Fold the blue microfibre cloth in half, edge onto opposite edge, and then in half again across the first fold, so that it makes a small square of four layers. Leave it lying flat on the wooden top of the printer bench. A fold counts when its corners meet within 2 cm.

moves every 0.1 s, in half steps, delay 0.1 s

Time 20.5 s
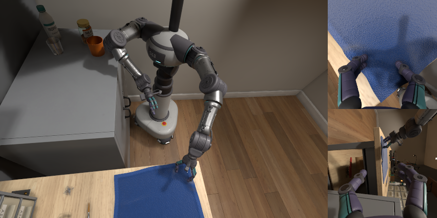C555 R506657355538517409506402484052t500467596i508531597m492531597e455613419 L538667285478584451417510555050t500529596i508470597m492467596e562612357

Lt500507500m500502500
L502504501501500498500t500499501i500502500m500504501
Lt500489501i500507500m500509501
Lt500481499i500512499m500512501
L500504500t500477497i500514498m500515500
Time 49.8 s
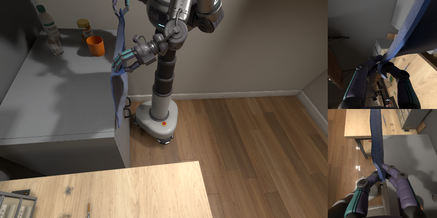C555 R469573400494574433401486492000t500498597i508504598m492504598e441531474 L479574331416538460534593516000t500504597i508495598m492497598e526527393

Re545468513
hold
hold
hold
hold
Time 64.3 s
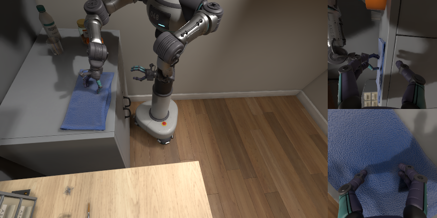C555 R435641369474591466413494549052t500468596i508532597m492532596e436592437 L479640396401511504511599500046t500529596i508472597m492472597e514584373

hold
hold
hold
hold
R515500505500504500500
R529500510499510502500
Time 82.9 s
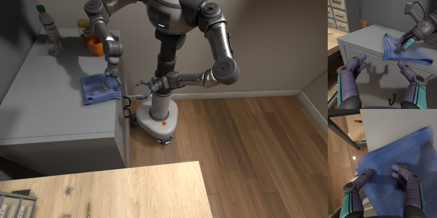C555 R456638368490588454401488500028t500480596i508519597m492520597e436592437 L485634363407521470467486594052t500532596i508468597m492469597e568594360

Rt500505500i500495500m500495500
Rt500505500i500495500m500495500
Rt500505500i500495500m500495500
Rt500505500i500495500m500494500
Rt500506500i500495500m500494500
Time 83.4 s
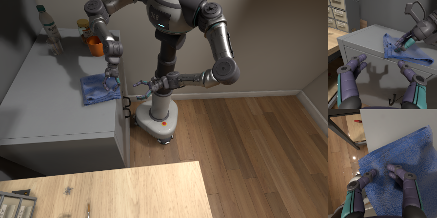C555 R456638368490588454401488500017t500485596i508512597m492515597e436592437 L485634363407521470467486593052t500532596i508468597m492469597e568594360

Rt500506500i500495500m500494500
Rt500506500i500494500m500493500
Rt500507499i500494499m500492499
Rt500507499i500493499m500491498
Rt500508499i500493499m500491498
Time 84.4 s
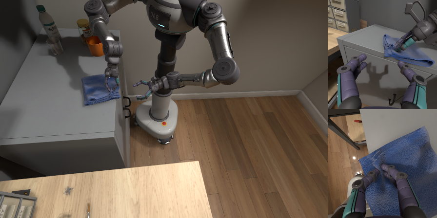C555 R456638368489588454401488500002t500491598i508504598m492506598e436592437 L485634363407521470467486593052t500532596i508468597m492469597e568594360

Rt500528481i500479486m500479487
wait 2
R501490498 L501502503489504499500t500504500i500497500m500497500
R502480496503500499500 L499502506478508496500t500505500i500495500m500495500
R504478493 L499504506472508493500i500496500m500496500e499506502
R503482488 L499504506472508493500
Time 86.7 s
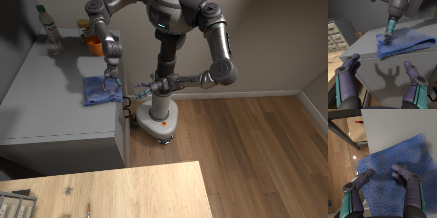C555 R457636364490589455401489500033t500477596i508521597m492521596e438591434 L485637366405517475481529594075t500543596i508457597m492457597e566595360

R502498501t500499500i500502500m500502500 L500500500497500501500
R502490501t500495500i500505500m500505500 L502502501486504497500
R500480500t500492500i500509500m500509500 L501504503473506496500
R496476503498502499500t500492500 L501506503469508496500
R493478505498504499500 L499508502468508493500
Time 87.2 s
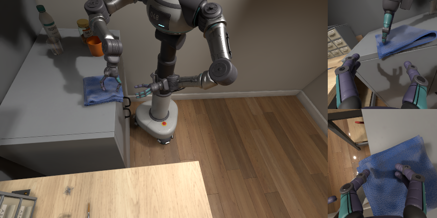C555 R457633364490588454401489500046t500471596i508528597m492528597e438590434 L485637366404516476484541590075t500543596i508457597m492457597e566595360

R483486512499512497500 L501506503468508493500
R476492517499522497500 L501506503467508495500
R470498521499528497500 L501508503467508495500
R466500524499530497500 L501508503467508495500
R464502524499530497500 L502506501467508495500
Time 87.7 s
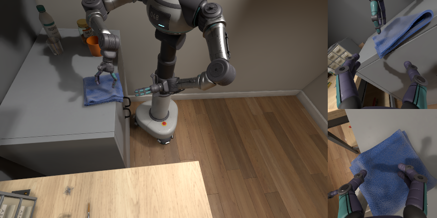C555 R451631368484588456402491518052t500468596i508531597m492531596e435588437 L485639367403514479494568573075t500543596i508457597m492457597e564595359

R467502522499526497500e489508522 L502506501470506494500
R480500513499516497500 L501504503480504495500
L501502503494502499500
R499500502 L500500500
hold
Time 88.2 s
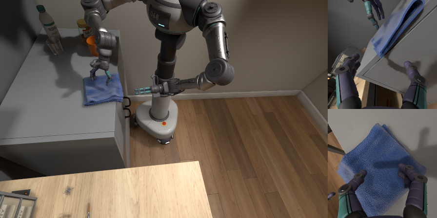C555 R445631372479588458406493533052t500468596i508531597m492531596e433589441 L486641367403514480499580560075t500543596i508457597m492457597e563595359

R500502500 L500500500498500499500
R500514500 L499500502494500499500
R500526500 L499502502489502499500
R499528502 L499504502487502498500
R501524503 L496504503486502497500
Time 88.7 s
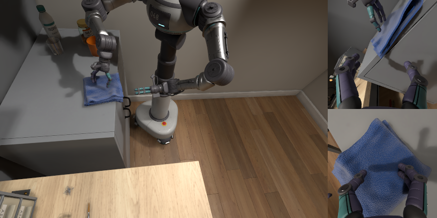C555 R445635372479588458406493533052t500468596i508531597m492531596e433591441 L485641367403513480500583556075t500543596i508457597m492457597e562595359

R502520501 L496504503486504497500
R500516500 L496502503486504497500
R500510500 L496502503485502499500
R500504500500498500500 L497502501485502499500
R504502502500490500500 L499504502487502498500e501506503
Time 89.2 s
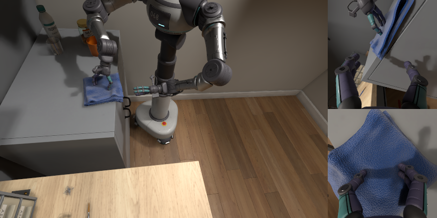C555 R445639372479588458406493533052t500468596i508531597m492531596e434593441 L484642368403512481503590544075t500543596i508457597m492457597e560596359

R506500501500482500500 L498504504487502498500
R508500502500480500500m500500501 L496504503486502497500
R508500502500478500500 L496504503486502497500
R509500500500478500500 L497502501486502497500
R508500502500480500500 L497502501486504497500
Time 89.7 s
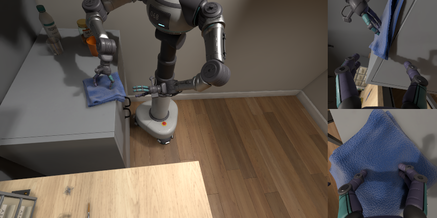C555 R447639372487588455402493516052t500468596i508531597m492532597e433592443 L484643369402512481506595531075t500543596i508457597m492457597e559597360

R506500501500488500500 L496504503485504499500
R502500501 L498504504487502500500
R500490500500498500500 L499502502487502498500
R500476500t500498500 L497502501486502497500
R500458500e495488502 L496504503486502497500
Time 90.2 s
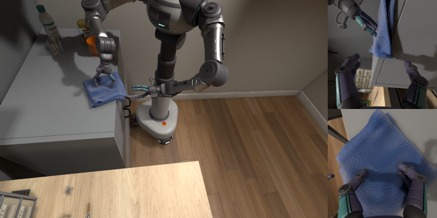C555 R448638373490588454401493508052t500468596i508531597m492532597e432591443 L483644369402511483508598519075t500543596i508457597m492457597e558598360

R500440500t500499500 L498504504486502497500
R500428500t500501500 L498502504486502497500
R500426500t500501500 L496502503487502498500
R500454500 L497502501491502500500
R502484501
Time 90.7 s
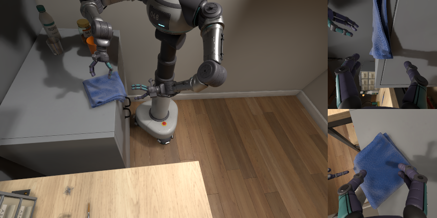C555 R448621372490588454401493508053t500467596i508531597m492532597e430584443 L482645370402511483510599506075t500543596i508457597m492457597e556598360

hold
hold
L495500497487504500500t500502500i500499500m500499500
L488502497471506499500t500505500i500495500m500495500
L487502496465506499500t500506500i500494500m500494500
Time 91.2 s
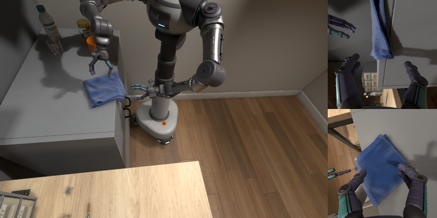C555 R448621373490588454401493508053t500467596i508531597m492532597e430583443 L481645369402509484510600498077t500544596i508457597m492457597e556598360

L487502496465506499500m500495500
L487502496466506497500i500498500
L487502496466506497500
L487502496465508499500
L484502497467508499500
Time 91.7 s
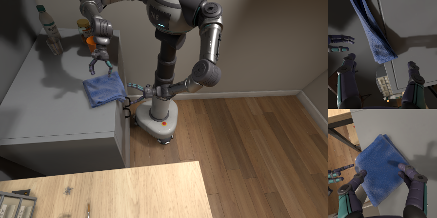C555 R448621373490588454401493508053t500467596i508531597m492532597e430583443 L477646368401507488511593465083t500550596i508451597m492450597e551599360

L478502496476504499500
L470500497485502499500
L467498499492502498500e481508506
L465496503
L470496507500500500500
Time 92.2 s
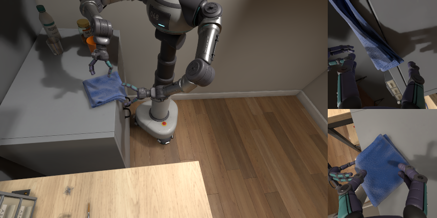C555 R448621372490588454401493508053t500467596i508531597m492532597e430583443 L469646367401506490510586449083t500550596i508451597m492450597e545600362

L475494510t500498500i500502500m500502500
L486492511t500494500i500506500m500506500
L494488513t500492500i500508500m500508500
L500486509t500490500i500510500m500510500
L500486504t500490500i500510500m500510500
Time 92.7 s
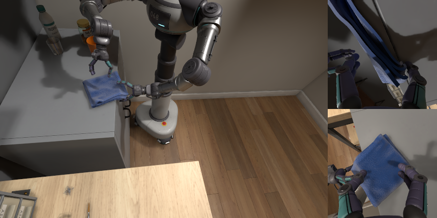C555 R448621373490588454401493508053t500467596i508531597m492532597e430583443 L465644370401506490510586450074t500543596i508458597m492458597e542600362

L502490501t500492500i500504500m500509500
L503492499t500494500i500504500m500504500
L503494499t500499500i500501500m500500499
L501496498t500498501i500507500m500505500
Lt500504500i500501500m500501500
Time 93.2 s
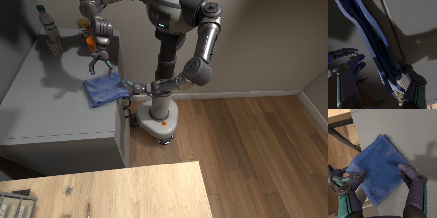C555 R448621373490588454401493508053t500467596i508531597m492532597e430583443 L466642370401506490510586450056t500534597i508466597m492467597e543598361

Lt500500499i500502500m500501500
Lt500497500i500503500m500503500
Lt500486499i500510499m500510499
Lt500499500i500500499m500501500
Lt500502500i500497500m500497500
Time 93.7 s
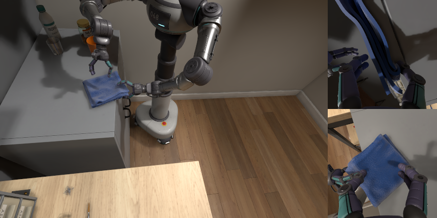C555 R448621373490588454401493508053t500467596i508531597m492532597e430583443 L466642370401506490510586450043t500528596i508473597m492474597e543598361

Lt500505500
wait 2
Lm500499500
hold
L504502500
L512508497
L521510494
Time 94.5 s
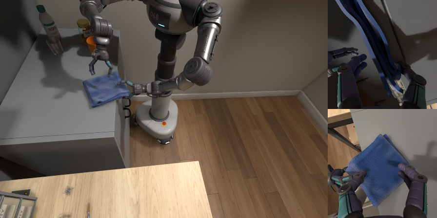C555 R448621373490588454401493508053t500467596i508531597m492532597e430583443 L466642370401506490510586450053t500532596i508469597m492469597e543598361

L522506495
L523498498499500502500
L521490499
L514484503
L509482504
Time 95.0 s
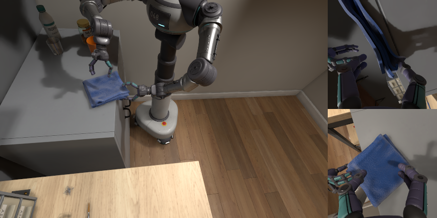C555 R448621373490588454401493508053t500467596i508531597m492532597e430583443 L472642369401505490509586449053t500532596i508469597m492469597e548597360

L505484504
hold
hold
hold
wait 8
R495528496 L510498498t500502500i500497500m500497500
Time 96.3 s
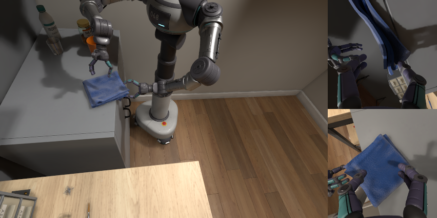C555 R448621373490588454401493508053t500467596i508531597m492532597e430583443 L473639369401505490509586449053t500532596i508469597m492469597e549595359

R493556492 L517496497499500497500t500504500i500495500m500495500
R494564495 L519498498t500504500
R498558499 L519502498
R500544500e507526499 L514506498
R500532500e506524501 L512510499
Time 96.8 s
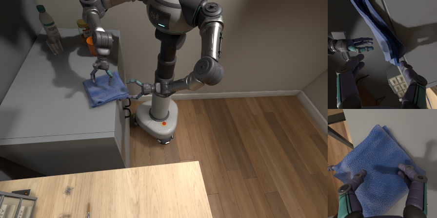C555 R447633371490588454401493508053t500467596i508531597m492532597e431588443 L477639369401506490510585449061t500536596i508464597m492464597e552594359

R500524500 L506514501
R502518501 L504516502
L500512504
R497502501m500500499 L497510505
R488500501 L493506505
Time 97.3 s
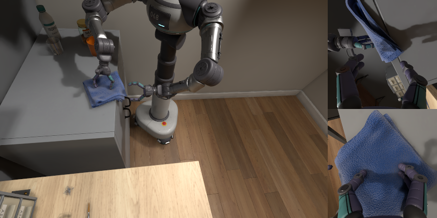C555 R447639371490588454401493508052t500468596i508531597m492532597e433592443 L478643369401506490510585449061t500537596i508464597m492464597e552597360

R479500501 L491504505
R473500500 L488502505
R473500500 L488502505
R484500501 L492500503
hold
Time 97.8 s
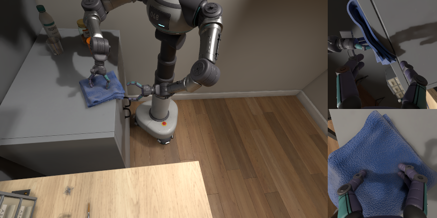C555 R442639371490588454401493508053t500467596i508531597m492531596e432592444 L476644370401506490510585449061t500537596i508464597m492464597e549598360

hold
R500502500m500501501
L499500502501500503500t500502500i500498500m500498500
R498502499500502500500t500501501m500502501 L492502503498504513500t500503500i500497500m500497500
R494502499 L483504503497510525500t500501500i500499500m500499500
R491504500 L480502504494512530500t500502500i500498500m500498500
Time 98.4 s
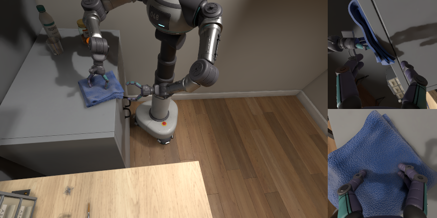C555 R441639371490588454401493509053t500467596i508531597m492531597e432591444 L475644371400502491506585448064t500538596i508463597m492463597e548599361

R491502500 L479500506494512530500
R496502500t500502500m500502500 L479500506496512531500
L479500506497512530500m500500499
Rm500502499 L484496506497508516500m500501500
L488492503t500498500i500501500
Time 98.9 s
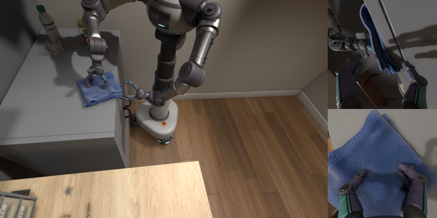C555 R440639371490588454401493509052t500467596i508531597m492531597e431591444 L469644372404473503476580446068t500540596i508461597m492461597e539608368

L493488496500500500500t500497500m500503500
Rt500501499 L495484493t500490501i500507501m500508501
L498484490t500499500i500502500m500503500
L500486487t500499500i500504500m500502500
L500492491t500499500m500503500
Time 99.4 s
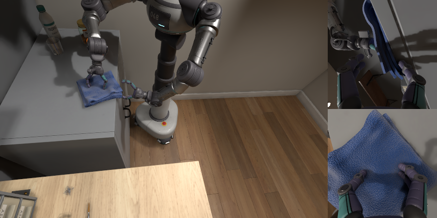C555 R440639371490588454401493509052t500468596i508531597m492532596e431591444 L467641371404471505474580446057t500534597i508465597m492466597e538606367

Lt500487499i500510500m500512500
Lt500500499i500501500m500499500
Rt500501501m500501501 Lt500503499
Lm500494500
hold
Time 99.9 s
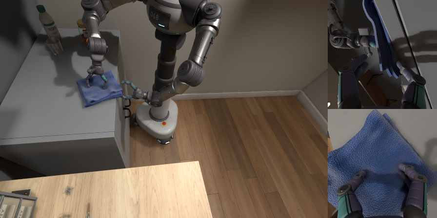C555 R440639371490588454401493509052t500468596i508531597m492532597e431591444 L467640370404472504474580446054t500533596i508468597m492468597e539606366

hold
R506502501 L500502500
R514500503499498502500 L500504500499498502500
R519502503
R521502503t500499500m500499500
R523502502t500498500 L500500500
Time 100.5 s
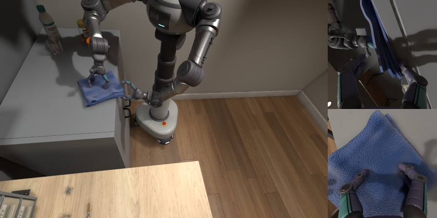C555 R442639372489588454401493509051t500470596i508531597m492534597e431592444 L467641370404471504474579445056t500534596i508467597m492467597e538606367

R521502502t500497500m500498500
R518500500m500497500
R515500501t500496500 Lt500497500i500501499m500501499
R508496502m500497500 L500500500t500493500i500504499m500504499
R504488502 Lt500494500i500504500m500504500
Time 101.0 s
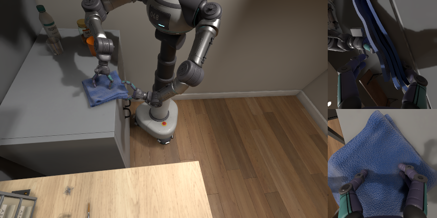C555 R447639372489588454401493509052t500468596i508531597m492533597e432592443 L467641370404471504474579445054t500533596i508468597m492467597e538607367

R502474501 L500502500t500497500i500505500m500505500
R503462499 L499502497t500499500i500505500m500505500
R501450498t500500499m500500499 Lt500499500i500505500m500505500
R500444500t500501500m500501500e495480502 L500500500t500497500i500505500m500505500
R499442502m500501500 L500502500t500495500i500505500m500505500e505506503
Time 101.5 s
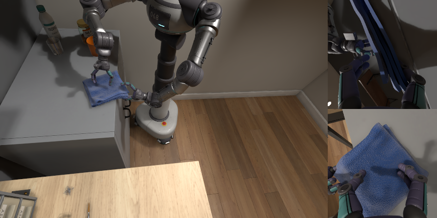C555 R447630372489588454401493509053t500466596i508531597m492531597e431587443 L467641370404471504474579445043t500528596i508475597m492474597e538607368

R500442500 Lt500495500i500505500m500505500
R500442500 L501502498t500495500i500505500m500505500
R502446501 Lt500495500i500505500m500505500
R502466501 Lt500495500i500505500m500505500
L499500502t500495500i500505500m500505500
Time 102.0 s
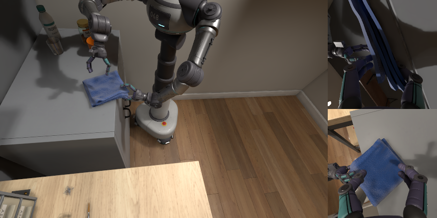C555 R447616372489588454401493509053t500467596i508531597m492532597e430581443 L467642369404471504474579445030t500522596i508481597m492481597e539608368

Lt500495500i500505500m500505500
L500500500t500495500i500505500m500505500
Lt500495500i500505500m500505500
Lt500495500i500505500m500505500
Lt500495500i500505500m500505500
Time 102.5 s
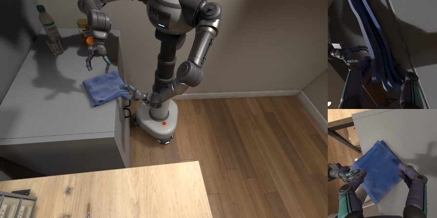C555 R447615372489588454401493509053t500467596i508531597m492532597e430580443 L467642369404471504474579445016t500515596i508488597m492488597e539608368

Lt500495500i500505500m500505500
Lt500494500i500506500m500505500
Lt500493499i500506499m500506499
Lt500492499i500507499m500507499
Lt500497499i500508499m500507499
R496496507 Lt500497498m500508499
R490484531 Li500509498m500509498
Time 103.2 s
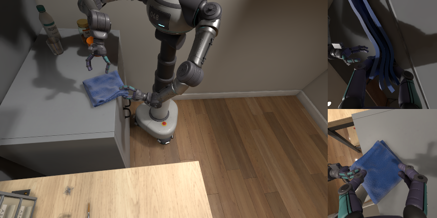C555 R447615372489588454401493509053t500467596i508531597m492532597e430580443 L467642369404471504474579445008t500512598i508493599m492492598e539608368

R483470554 Li500509498m500509498
R479466565 Lt500484494i500511495m500510495
R478468567 Lt500475487i500517490m500516490
R483470567 Lt500469481i500521485m500520486
R489474568 Li500521486
